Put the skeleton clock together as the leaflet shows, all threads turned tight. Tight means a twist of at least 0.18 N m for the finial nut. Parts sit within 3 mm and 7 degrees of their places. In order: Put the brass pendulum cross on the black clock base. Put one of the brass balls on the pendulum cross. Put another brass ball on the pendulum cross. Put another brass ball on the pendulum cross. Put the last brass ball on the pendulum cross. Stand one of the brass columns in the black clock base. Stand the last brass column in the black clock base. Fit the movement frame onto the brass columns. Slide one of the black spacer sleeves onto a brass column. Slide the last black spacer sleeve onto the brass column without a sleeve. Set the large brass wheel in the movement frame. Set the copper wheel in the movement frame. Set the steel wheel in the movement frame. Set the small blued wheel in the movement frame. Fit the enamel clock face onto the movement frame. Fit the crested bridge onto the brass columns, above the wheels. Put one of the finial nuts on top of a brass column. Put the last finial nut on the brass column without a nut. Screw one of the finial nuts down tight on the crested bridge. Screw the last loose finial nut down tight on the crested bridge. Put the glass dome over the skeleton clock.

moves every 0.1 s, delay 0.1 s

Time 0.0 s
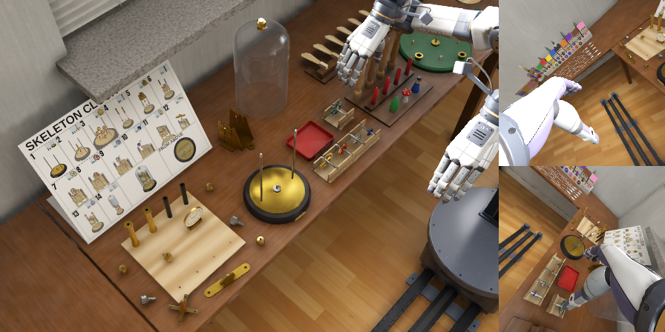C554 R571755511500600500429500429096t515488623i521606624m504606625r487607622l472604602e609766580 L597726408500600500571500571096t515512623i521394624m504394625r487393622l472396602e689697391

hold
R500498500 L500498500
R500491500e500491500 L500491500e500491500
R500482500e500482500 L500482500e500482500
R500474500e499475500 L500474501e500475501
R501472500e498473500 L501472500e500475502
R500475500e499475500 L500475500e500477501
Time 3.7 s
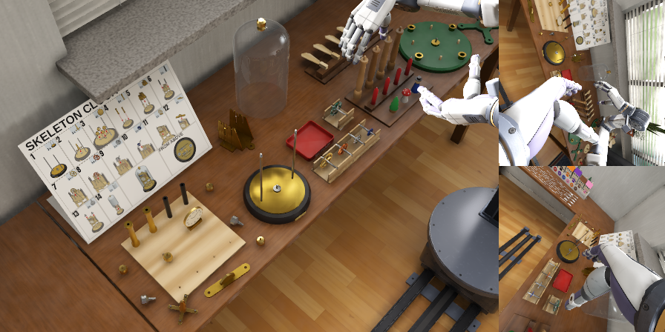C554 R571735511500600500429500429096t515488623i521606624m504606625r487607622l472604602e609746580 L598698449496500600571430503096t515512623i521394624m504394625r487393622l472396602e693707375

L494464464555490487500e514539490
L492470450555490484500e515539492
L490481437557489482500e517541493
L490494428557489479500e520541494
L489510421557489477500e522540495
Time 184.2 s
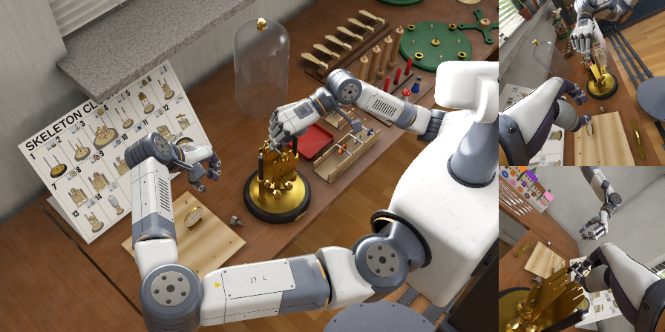C554 R511771460447584488433450445000t515539623i516556625m507545563r490542556l478542551e621783483 L471760429515598491450500414025t515473624i524433625m507433625r490459566l478461559e466707334

R500503500
hold
hold
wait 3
R500501500501501501500
R500502500
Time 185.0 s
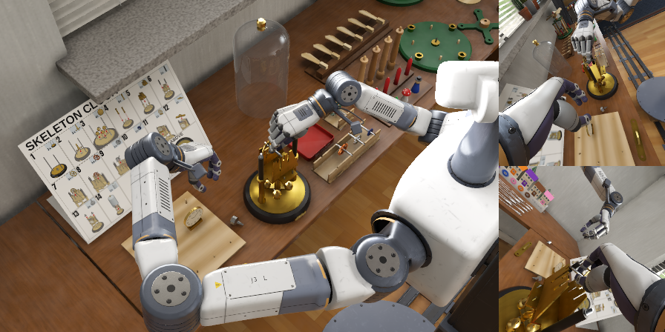C554 R511772460447584489433450445000t515539623i516556625m507545563r490542556l478542551e622784483 L471760429515598491450500414025t515473624i524433625m507433625r490459566l478461559e466707334

R500503500501501502500
R500502500501501502500
R500502500
R500503500501501501500
R500505500
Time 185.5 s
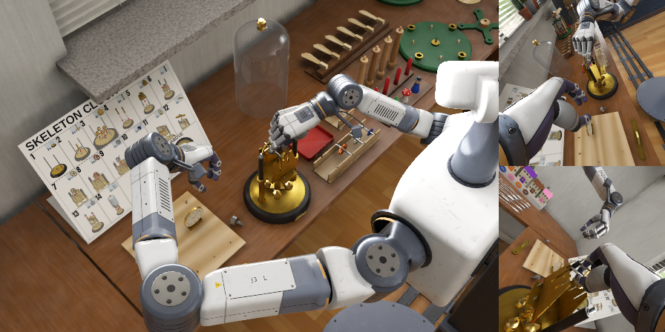C554 R511773460445583491433450446000t515539623i516556625m507545563r490542556l478542551e623785482 L471760429515598491450500414025t515473624i524433625m507433625r490459566l478461559e466707334

R500506500501500500500
R500506500
R500506500
R500506500
R500505500
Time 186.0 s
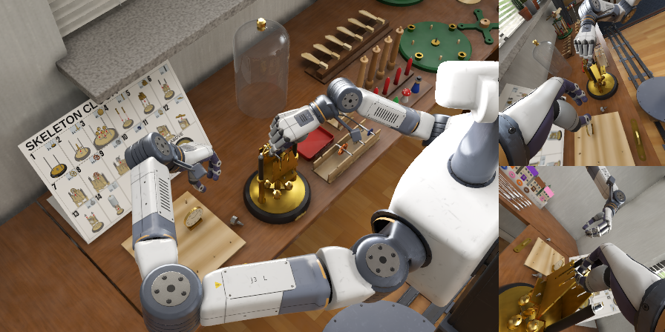C554 R511776460445583492433450445000t515539623i516556625m507545563r490542556l478542551e624786481 L471760429515598491450500414025t515473624i524433625m507433625r490459566l478461559e466707334

R500506500
R500506500
R500506500
R500505500
R501506500
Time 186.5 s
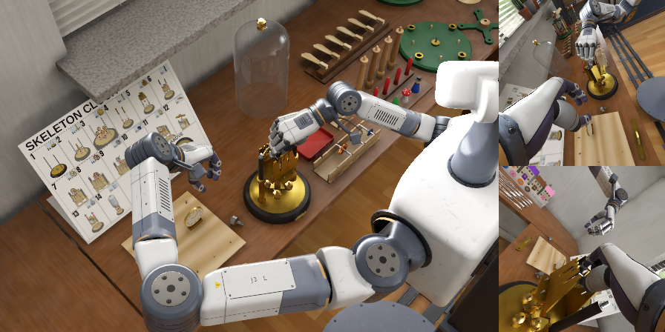C554 R511778460445583492433450445000t515539623i516556625m507545563r490542556l478542551e625786480 L471760429515598491450500414025t515473624i524433625m507433625r490459566l478461559e466707334

R501506500
R500506500t502508497r500501500
R500506500
R500506500
R500506500
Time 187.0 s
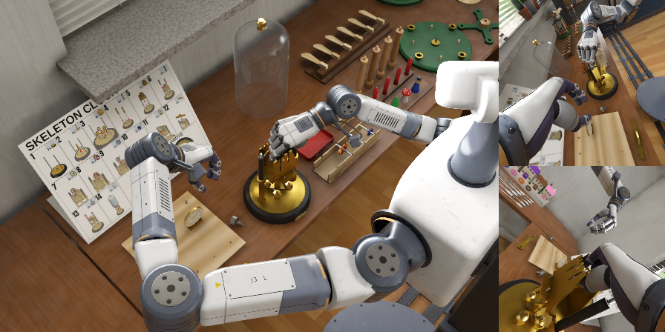C554 R511781460445583492433450445000t516539623i516556625m507545563r490543556l478542551e626787479 L471760429515598491450500414025t515473624i524433625m507433625r490459566l478461559e466707334

R500506500
R500506500
R500506500
R500506500
R500506500
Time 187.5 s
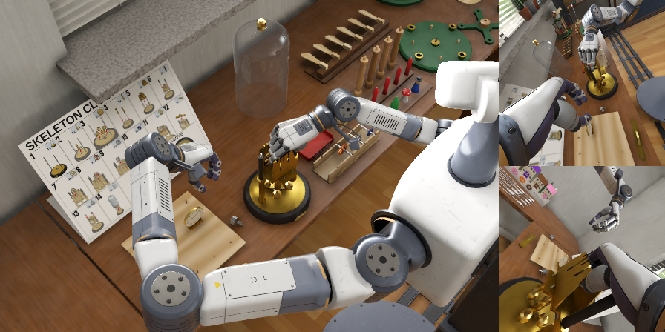C554 R511784461445583492433450445000t516539623i516556625m507545563r490543556l478542551e627787478 L471760429515598491450500414025t515473624i524433625m507433625r490459566l478461559e466707334

R500506500
R500506500
R500505500
R500500500
hold
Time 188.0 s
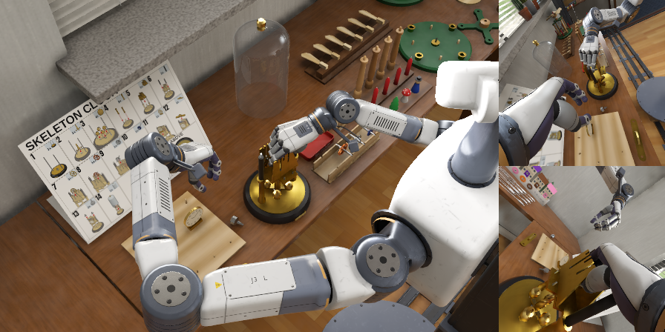C554 R511786461444583492433450445000t516539623i516556625m507545563r490543556l478542551e628788478 L471760429515598491450500414025t515473624i524433625m507433625r490459566l478461559e466707334

hold
hold
hold
hold
Rt501507498i501492497
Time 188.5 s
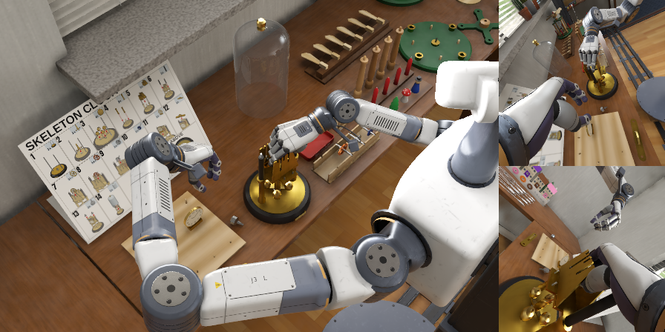C554 R511786461445583492433450445000t516539623i516556625m507545563r490543556l478542551e628788478 L471760429515598491450500414025t515473624i524433625m507433625r490459566l478461559e466707334

R500500499t500503499i500497499
Rt500499500i500501500
Rt500498500i500503500
Ri500502500
hold
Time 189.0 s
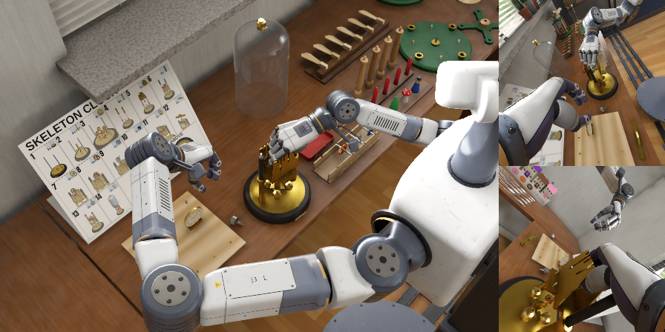C554 R511786461445583492433450445000t516537624i516557625m507545563r490543556l478542551e628788478 L471760429515598491450500414025t515473624i524433625m507433625r490459566l478461559e466707334

hold
R500499500
R501497500
R502494500
R502492500
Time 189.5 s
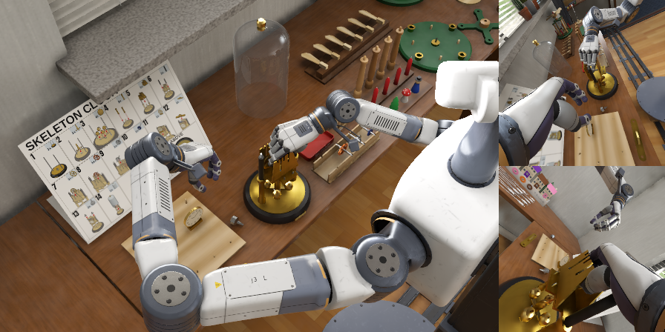C554 R512785460445583492433450445000t516537623i516558625m507545563r490543556l478542551e628788478 L471760429515598491450500414025t515473624i524433625m507433625r490459566l478461559e466707334

R503490501t500499500i500501500m500500502r500499501l500499501
R503489501t500498500i500502500m500501504r500499502
R504487501t499497501m500499506r500498506l501498505
R504486501t499494501i499504501m499500504r500500505l501499504
R505481502i499504501m500497505r500499503l501498504
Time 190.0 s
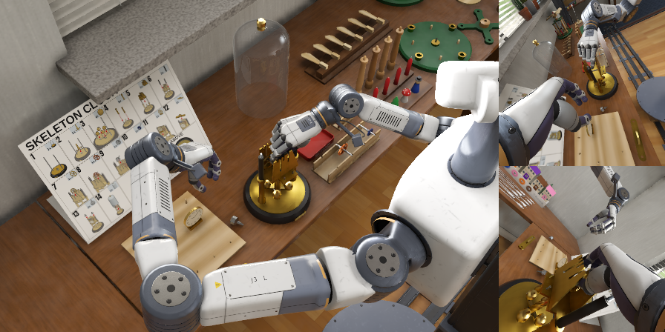C554 R513780461445583492433450445003t515534624i516560625m507545568r490541560l478540554e628786480 L471760429515598491450500414025t515473624i524433625m507433625r490459566l478461559e466707334

R506477502m500498504r500500502l501498503
R509472501500500499500m500499504r500500502l501499503
R515470501501499497500r500500502
R528483502502499494500r500500502
R542503502503498491500m500501501l500500501
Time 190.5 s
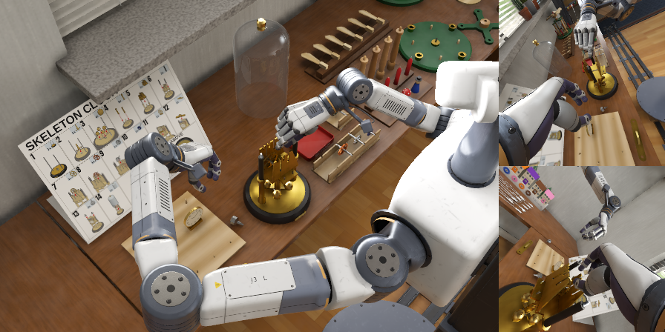C554 R518768461447584493432452445008t515530624i515564626m506543573r490541564l479539558e627783485 L471760429515598491450500414025t515473624i524433625m507433625r490459566l478461559e466707334

R551520502504497489500r500500502l500500501e544493505
R552524504504497489500r500499501
R550528509504497488500r500499501
R546530514504497488500
R541532522505496488500
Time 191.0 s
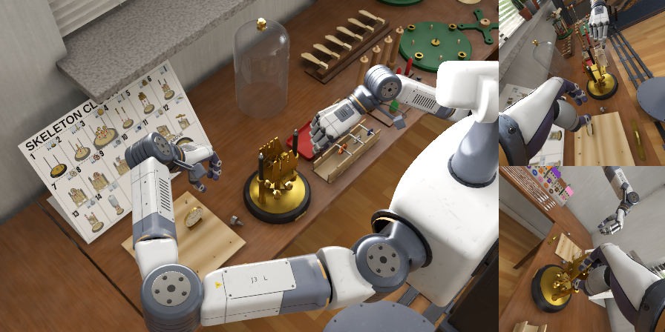C554 R543778464463593497427469439009t515530624i515564626m507544574r490540566l479539559e646777488 L471760429515598492450500414025t515473624i524433625m507433625r490459566l478461559e466707334

R535532529505496488500
R530533537505497488500
R525533541504497488500
R522532543504497488500
R519531542504497489500
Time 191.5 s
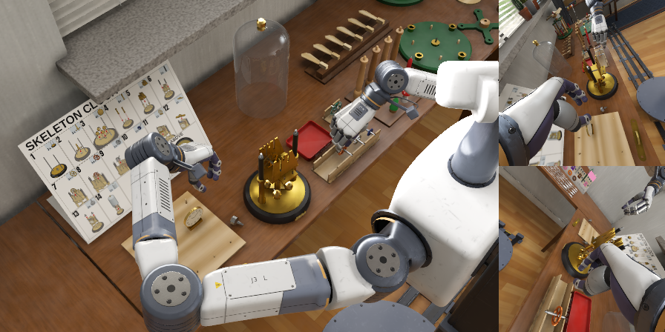C554 R559794480482598502427488433009t515530624i515564626m507544574r490540566l479539559e662768490 L471760429515598491450500414025t515473624i524433625m507433625r490459566l478461559e466707334

R516530535504498491500
R512529526503498493500
R507524516502499496500
R502518507
R500511501
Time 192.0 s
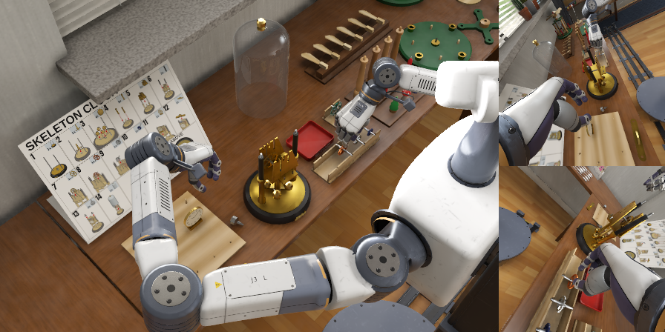C554 R566808494494600506428499431009t515530624i515564626m507544574r490540566l479539559e663766492 L471760429515598491450500414025t515473624i524433625m507433625r490459566l478461559e466707334

R499506500
R499503500
Re499504497
hold
R500500500
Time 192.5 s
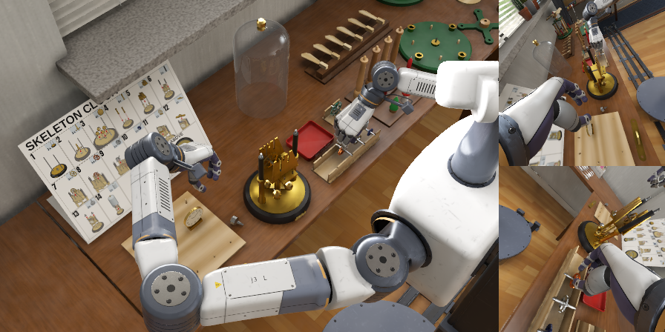C554 R566810494494600506428500431009t515530624i515564626m507544574r490540566l479539559e662767491 L471760429515598491450500414025t515473624i524433625m507433625r490459566l478461559e466707334

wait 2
R500508502
R499517503
R499521502
R498519502
R499515501
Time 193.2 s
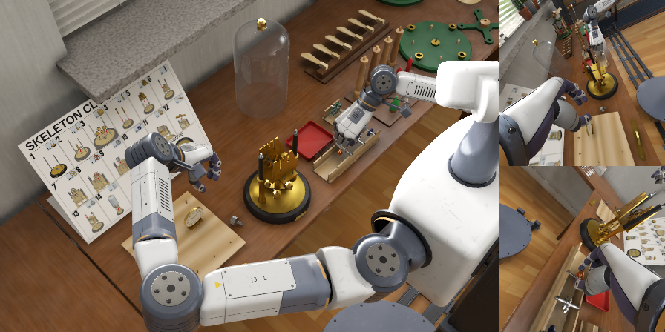C554 R566815495494600506428500431009t515530624i515564626m507544574r490540566l479539559e662769489 L471760429515598491450500414025t515473624i524433625m507433625r490459566l478461559e466707334

R499512501
hold
hold
hold
Rt500505500i500494500
hold
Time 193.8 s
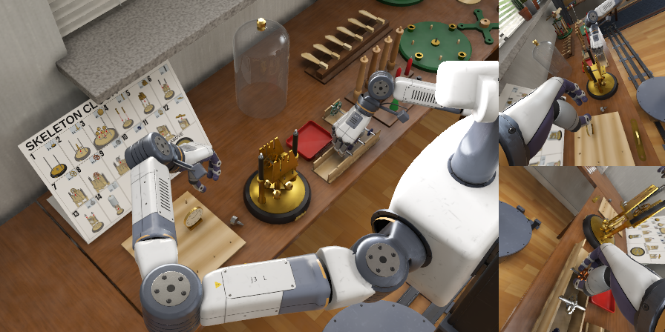C554 R565820495494600506428500431009t515530624i515564626m507544574r490540566l479539559e661771488 L471760429515598491450500414025t515473624i524433625m507433625r490459566l478461559e466707334

Rt500505500i501494500
Rt500502499i500496499
Rt500506498i501492497m500500499r500500499l500501499
Rt500501500i500497499m499500500r499500500l500501500
Rt501505499i501494498m500500499r500500499l500500499
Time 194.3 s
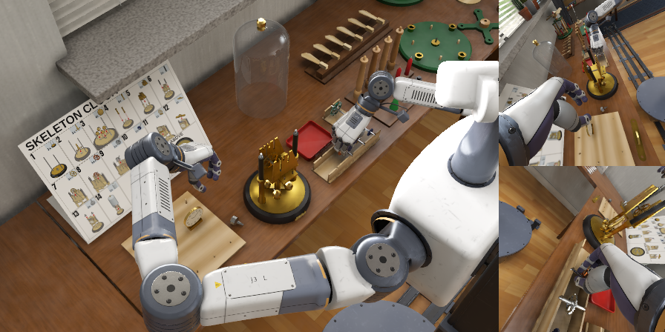C554 R565820495494600506428500431000t515537624i516556625m507544574r490540566l479539559e661771488 L471760429515598491450500414025t515473624i524433625m507433625r490459566l478461559e466707334

Rt501509497i501491497m500500497r500500497l500500497
Rl501500497
R500499500m500500497r500500497
R500498500m500500497r500500497l501501498
R500497500m500500497l500501498
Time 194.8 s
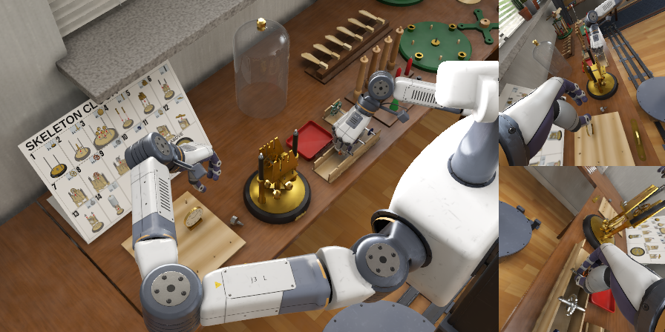C554 R565820495494600506428500431000t515538623i516554625m506544571r490540562l479539556e661771488 L471760429515598491450500414025t515473624i524433625m507433625r490459566l478461559e466707334

R500497500m500500497r500500497l500500498
Rm500500497r500501497l500500498
hold
Rm500500497r500501498l500501498
hold
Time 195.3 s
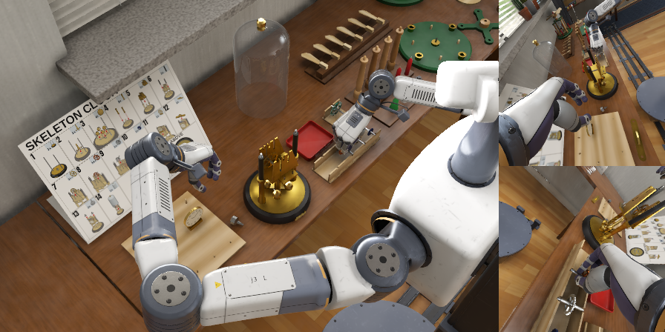C554 R565819495494600506428500431000t515538623i516554625m506544566r490541558l479540553e661771488 L471760429515598491450500414025t515473624i524433625m507433625r490459566l478461559e466707334

hold
Rm500501498r499501499l500501499
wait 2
R499486499r500502499
R497472497
R491459493499500502500
R485454487497501504500
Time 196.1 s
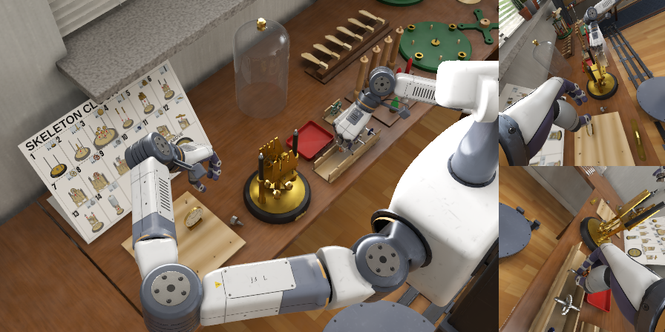C554 R565814495494600506428500431000t515538623i516554625m506545563r490543556l478542551e661769490 L471760429515598491450500414025t515473624i524433625m507433625r490459566l478461559e466707334

R481451483496502506500
R480450481496503507500
R479449481496503507500
R479450481495502507500
R478451480495502506500
